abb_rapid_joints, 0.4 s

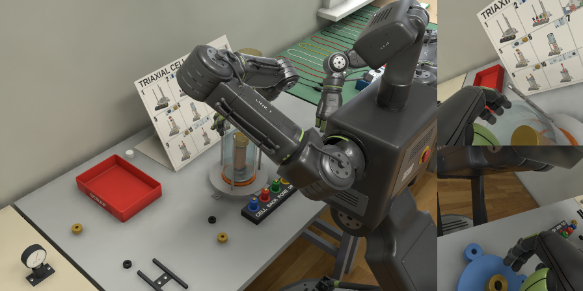R joints 84 77 -96 130 118 -71 -75, 251 -223 71, -2 -1 -100, -50 86 0, 44, tips 15 17 124, 24 76 125, 6 76 125, -10 40 66, -21 39 60. L joints 128 22 -111 129 86 -88 129, 379 82 193, 0 0 -100, -89 -46 0, 96, tips 10 12 122, 22 -99 124, 4 -98 124, -13 -90 122, -28 -111 97. Torso joints 364. Base. Camera -288 909 965, 53 -59 -62, -74 -67 1
T_ROB_R: MoveAbsJ [84.1,76.7,-95.7,129.8,117.8,-70.8,-75.0], vmax, fine, tool0;
T_ROB_R: g_MoveTo 44.3;
T_ROB_R: Set_thumb [15.2,16.9,123.8];
T_ROB_R: Set_index [23.5,76.2,125.2];
T_ROB_R: Set_middle [6.4,76.2,124.8];
T_ROB_R: Set_ring [-9.9,40.1,66.2];
T_ROB_R: Set_little [-21.5,39.3,59.5];
T_ROB_L: MoveAbsJ [128.2,21.6,-111.1,128.6,85.8,-87.7,129.3], vmax, fine, tool0;
T_ROB_L: g_MoveTo 95.9;
T_ROB_L: Set_thumb [9.9,12.5,122.0];
T_ROB_L: Set_index [22.2,-99.1,124.3];
T_ROB_L: Set_middle [3.8,-97.6,124.0];
T_ROB_L: Set_ring [-13.2,-90.0,122.3];
T_ROB_L: Set_little [-28.2,-111.3,97.0];
Set_torso [363.7];
Set_base [0.0,0.0,0.0];

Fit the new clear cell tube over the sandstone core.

T_ROB_R: MoveAbsJ [82.7,76.6,-96.4,129.8,115.9,-69.1,-75.6], vmax, fine, tool0;
T_ROB_R: g_MoveTo 44.4;
T_ROB_R: Set_thumb [15.3,16.7,123.8];
T_ROB_R: Set_index [23.5,76.3,125.2];
T_ROB_R: Set_middle [6.4,75.7,125.0];
T_ROB_R: Set_ring [-9.9,40.1,66.3];
T_ROB_R: Set_little [-21.2,39.3,59.6];
T_ROB_L: MoveAbsJ [127.6,21.7,-111.6,129.1,84.9,-87.5,129.9], vmax, fine, tool0;
T_ROB_L: g_MoveTo 81.2;
T_ROB_L: Set_thumb [8.6,-5.2,125.2];
T_ROB_L: Set_index [21.0,-92.0,125.5];
T_ROB_L: Set_middle [4.3,-88.9,123.9];
T_ROB_L: Set_ring [-12.4,-81.0,122.2];
T_ROB_L: Set_little [-28.1,-111.4,96.9];
